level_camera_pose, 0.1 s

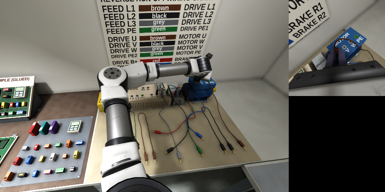R 303 430 610, 30 70 65, 91 0 -42, 11. Base. Head -6 43. Camera 608, 0 69 73, 100 0 0
R576608403530570565591500458011 B500500500 E500500

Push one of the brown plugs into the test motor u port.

R576609403530570565591500458000
